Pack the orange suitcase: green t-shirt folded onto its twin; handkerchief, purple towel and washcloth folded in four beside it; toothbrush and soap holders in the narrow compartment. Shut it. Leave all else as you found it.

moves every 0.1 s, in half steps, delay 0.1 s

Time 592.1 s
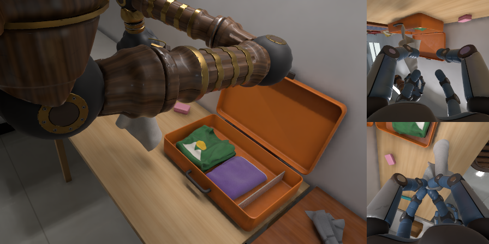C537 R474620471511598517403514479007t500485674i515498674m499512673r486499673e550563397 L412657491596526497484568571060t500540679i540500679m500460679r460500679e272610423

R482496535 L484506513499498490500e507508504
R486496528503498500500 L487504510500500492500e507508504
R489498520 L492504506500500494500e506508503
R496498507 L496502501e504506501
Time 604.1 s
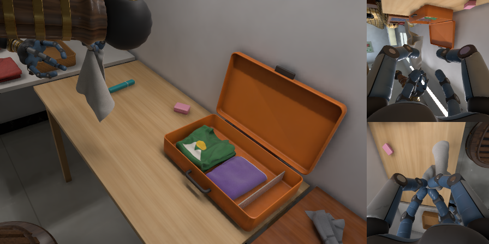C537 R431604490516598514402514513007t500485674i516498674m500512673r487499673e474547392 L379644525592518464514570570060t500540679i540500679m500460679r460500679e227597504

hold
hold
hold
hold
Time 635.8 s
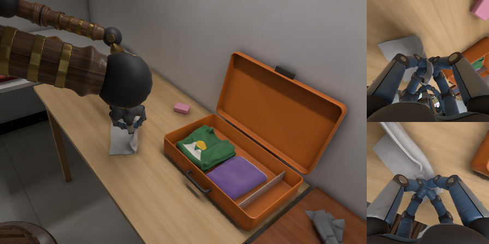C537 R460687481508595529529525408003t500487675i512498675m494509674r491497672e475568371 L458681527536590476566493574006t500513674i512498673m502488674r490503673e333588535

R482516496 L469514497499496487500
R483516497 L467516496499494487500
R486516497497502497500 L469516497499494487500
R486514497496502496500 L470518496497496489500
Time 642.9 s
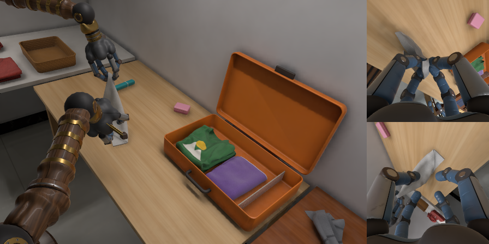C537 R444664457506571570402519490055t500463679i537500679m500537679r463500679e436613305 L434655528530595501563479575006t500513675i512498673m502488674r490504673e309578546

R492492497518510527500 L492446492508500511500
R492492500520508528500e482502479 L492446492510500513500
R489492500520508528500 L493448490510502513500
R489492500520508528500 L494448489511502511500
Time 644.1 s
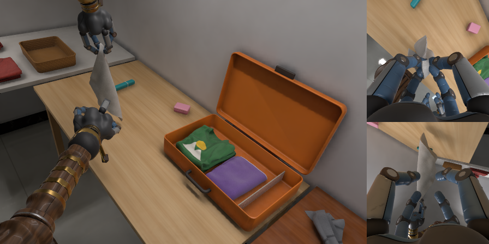C537 R436659460490532594411455506055t500463679i537500679m500537679r463500679e430611293 L429621521510596525571476566006t500513675i512497673m501488674r490504673e328549550

R484498504514506520500e436546504 L493464487508502506500
R483496506516506521500 L491460486510502507500
R480494509516506524500e398564517 L490458484510502507500
R486494509516506521500e428546518 L491464486510502507500
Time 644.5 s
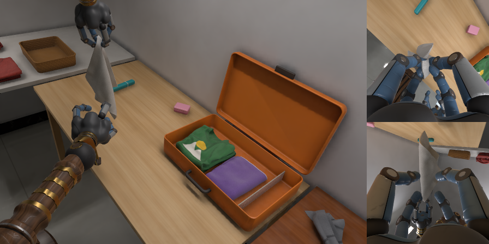C537 R433658461491519598420440505055t500463679i537500679m500537679r463500679e417619293 L427613519506595532573474563006t500513675i512497673m501488674r490504673e333543550

R487498507513506518500e452530517 L496470487508502506500
R492500506509504514500e467520513 L499476490506502506500e521468493
R493498504506502508500e477514511 L496482493e516464496
R496498501504502504500e490508507 L496490496501500501500
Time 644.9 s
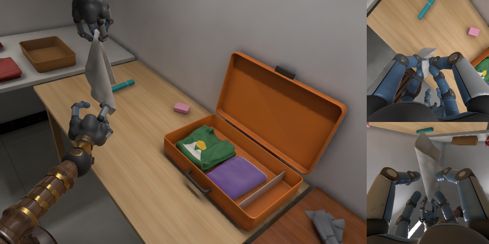C537 R431657463493510599428430502055t500463679i537500679m500537679r463500679e404627296 L426607517503593537575473560006t500513675i512497673m501488674r490504673e337536548

Re500502503
hold
hold
hold
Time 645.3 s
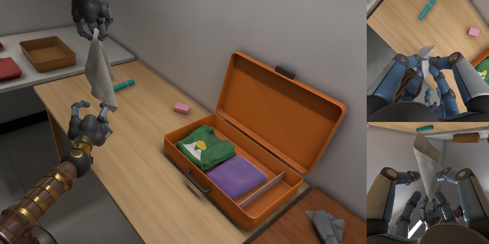C537 R431657463494508599429429502055t500463679i537500679m500537679r463500679e403628297 L426606517503593537575473560006t500513675i512497673m501488674r490504673e338533548

hold
hold
hold
hold
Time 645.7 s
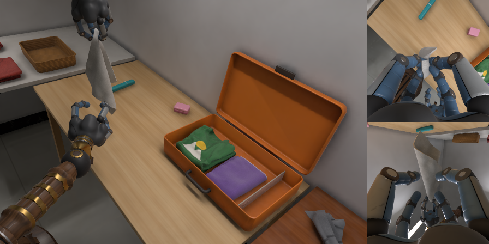C537 R431657463494509599429430502055t500463679i537500679m500537679r463500679e403627297 L426606517503593537575473560006t500513675i512497673m501488674r490504673e338533548

hold
hold
hold
hold
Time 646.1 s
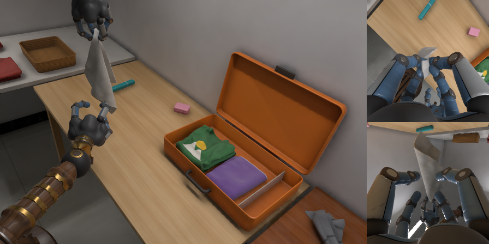C537 R431657463494509599429430502055t500463679i537500679m500537679r463500679e403627297 L426606517503593537575473560006t500513675i512497673m501488674r490504673e338533548

hold
hold
hold
hold
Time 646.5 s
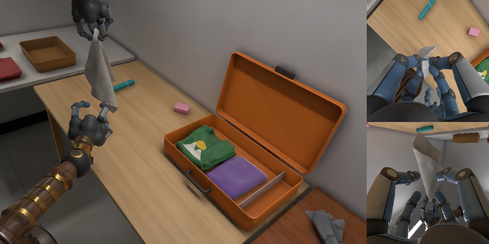C537 R431657463494509599429430502055t500463679i537500679m500537679r463500679e403627297 L426606517503593537575473560006t500513675i512497673m501488674r490504673e338533548

hold
hold
hold
hold
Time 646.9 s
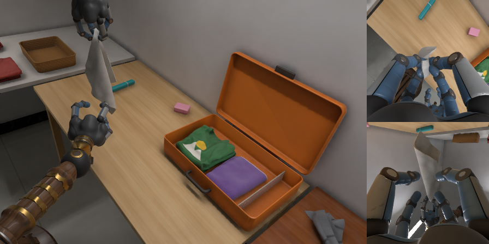C537 R431657463494509599429430502055t500463679i537500679m500537679r463500679e403627297 L426606517503593537575473560006t500513675i512497673m501488674r490504673e338533548

hold
hold
hold
hold
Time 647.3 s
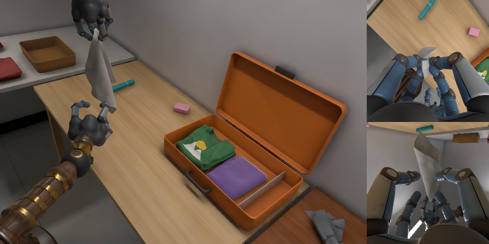C537 R431657463494509599429430502055t500463679i537500679m500537679r463500679e403627297 L426606517503593537575473560006t500513675i512497673m501488674r490504673e338533548

hold
hold
hold
hold
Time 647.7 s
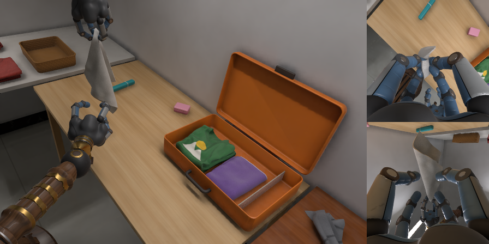C537 R431657463494509599429430502055t500463679i537500679m500537679r463500679e403627297 L426606517503593537575473560006t500513675i512497673m501488674r490504673e338533548

hold
hold
hold
hold
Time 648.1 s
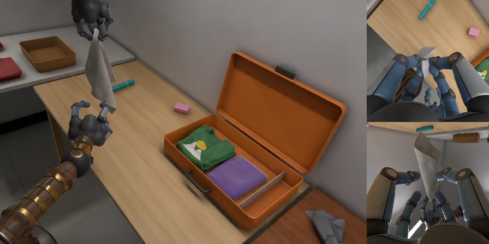C537 R431657463494509599429430502055t500463679i537500679m500537679r463500679e403627297 L426606517503593537575473560006t500513675i512497673m501488674r490504673e338533548

hold
hold
hold
hold
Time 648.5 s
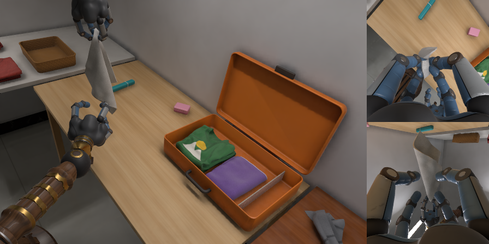C537 R431657463494509599429430502055t500463679i537500679m500537679r463500679e403627297 L426606517503593537575473560006t500513675i512497673m501488674r490504673e338533548

hold
hold
hold
hold
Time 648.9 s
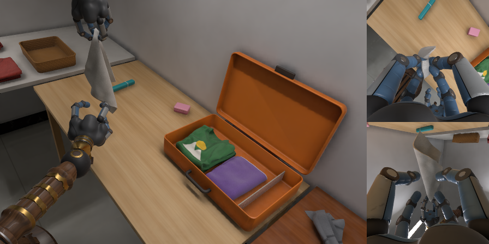C537 R431657463494509599429430502055t500463679i537500679m500537679r463500679e403627297 L426606517503593537575473560006t500513675i512497673m501488674r490504673e338533548

hold
hold
L497498497500496500500
L499498499500490500500
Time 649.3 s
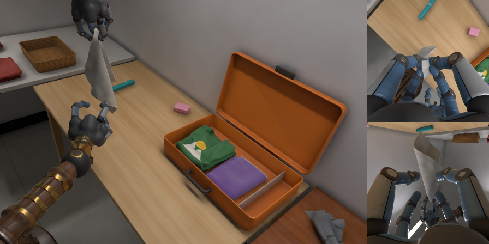C537 R431657463494509599429430502055t500463679i537500679m500537679r463500679e403627297 L426606517503593537575473561006t500513675i512497673m501488674r490504673e338533548

L499498499499486499500
L500498497499482499500e516484493
L500498497499476499500e520468491
L500498497496472499500
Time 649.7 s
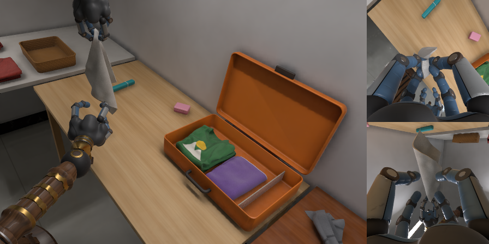C537 R431657463494509599429430502055t500463679i537500679m500537679r463500679e403628297 L426606516499593537566473570006t500513675i512498673m502488674r490504673e340532547

R497498497 L500498497496470499500e514500494
L500498500497468497500e516486493
L499498499497468497500e518470490
L500498497496468499500
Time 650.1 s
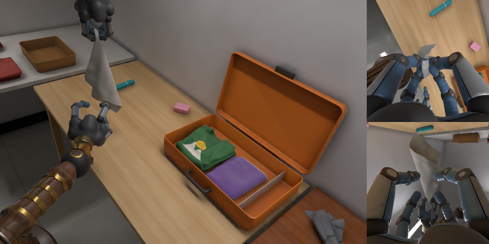C537 R431657463494509599429430502055t500463679i537500679m500537679r463500679e402627297 L427606516492594533547474584006t500513674i512498673m502488674r490503673e343529546

L501496499496468499500
L501498499497466497500e510506496
L499500499497466497500
L499498499496468499500
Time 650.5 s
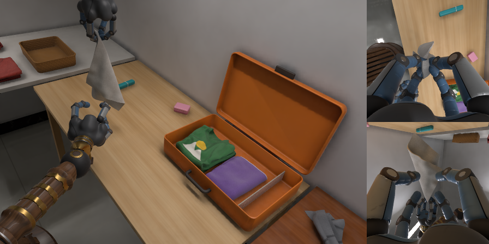C537 R431657463494509599429430502055t500463679i537500679m500537679r463500679e403628297 L427606516486595528524476594006t500513674i512498673m502488674r490503673e345527545

L499498499496468499500
L499498499497468497500e511490494
L501498499497468497500e508470494
L500496497497468497500
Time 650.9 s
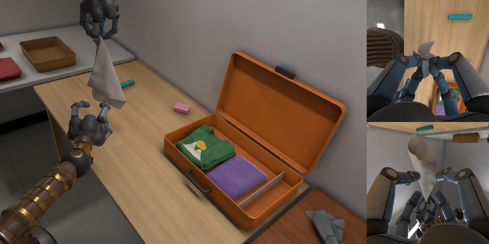C537 R431657463494509599429430502055t500463679i537500679m500537679r463500679e403627297 L427606515481596521499479598006t500513675i512498673m502488674r490503673e346528544

L500498497496466499500
L499498499496466499500e504508499
L499500499497468497500
L499498499497468497500
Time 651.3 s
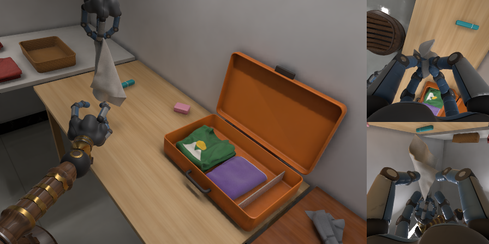C537 R431657463494509599429430502055t500463679i537500679m500537679r463500679e403627297 L428606515478597513473481595006t500513674i512498673m502488674r490503673e347526544

L499498499497468497500
L497498500499468499500
L499498499500468500500e506500497
L501498499500466500500
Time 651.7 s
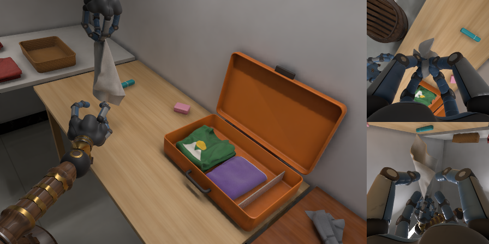C537 R431657463494509599429430502055t500463679i537500679m500537679r463500679e403627297 L428606514477597506450483585006t500513674i512498673m502488674r490503673e346528545

L500498497500466500500
L499498499500468500500
L499498499500468500500
L499498499500466500500
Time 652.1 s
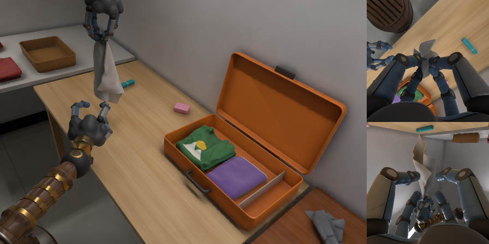C537 R431657463494509599429430502055t500463679i537500679m500537679r463500679e403628296 L428606514476597500430483569006t500513674i512498674m502488674r490503673e346529545

L499498499500466500500e500500500
L499500499499468499500r520497486
L499498499499468499500
L497498500500468500500
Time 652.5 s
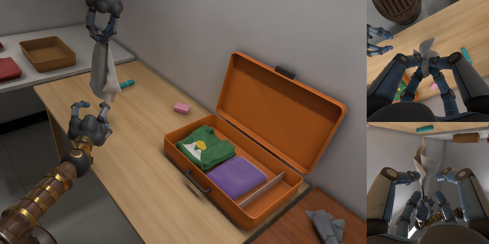C537 R431657463494509599429430502055t500463679i537500679m500537679r463500679e403628296 L429606513477597493415483549005t500513674i512498674m502488674r490503673e344530545

L499498499500468500500
L499498496500466500500
L497498497500466500500e494500503
L499500499499468499500
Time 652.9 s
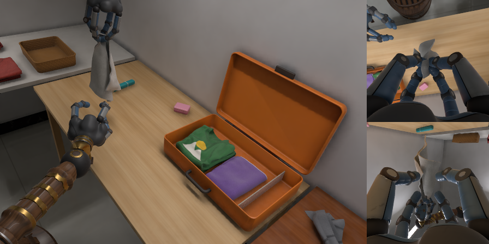C537 R431657463494509599429430502055t500463679i537500679m500537679r463500679e403628296 L429606513479597488405482525005t500513674i512498674m502488674r490503673e343531546

L499498499499470499500
L499498499500472500500
L499498499500476500500
L497498497500480500500
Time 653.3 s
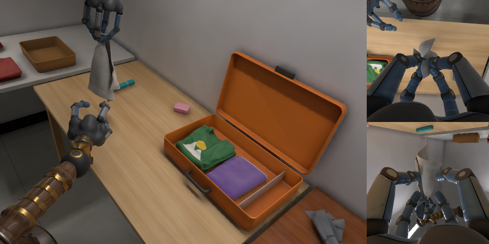C537 R431657463494509599429430502055t500463679i537500679m500537679r463500679e403627297 L429606513482597483402483503005t500513674i512499674m503488674r490503673e340531547

L497498497500484500500
L499498499500488500500
hold
L497498500500498497500
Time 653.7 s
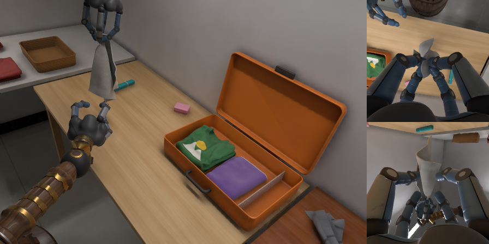C537 R431657463494509599429430502055t500463679i537500679m500537679r463500679e403627297 L429606512484597481402482492005t500513674i512499674m503488674r490503673e338532548

hold
L499498499500500500500
Le510492496
Re503502506
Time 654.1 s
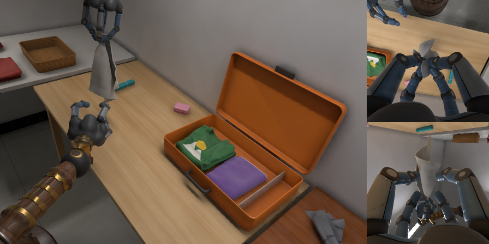C537 R431657463494509599429430502055t500463679i537500679m500537679r463500679e403627297 L429606513485597481402483492005t500513674i512499674m503488674r490503673e338532548

hold
hold
hold
hold
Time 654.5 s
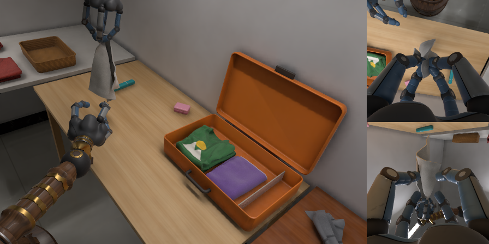C537 R431657463494509599429430502055t500463679i537500679m500537679r463500679e403627297 L429606513485597481402483492005t500513674i512499674m503488674r490503673e338531548

L497498500
hold
hold
L496498499
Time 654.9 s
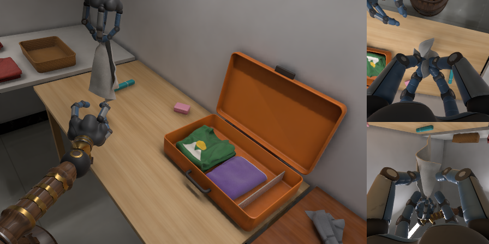C537 R431657463494509599429430502055t500463679i537500679m500537679r463500679e403627297 L429606513485597481402483492005t500513674i512499674m503488674r490503673e338531548

hold
hold
hold
hold
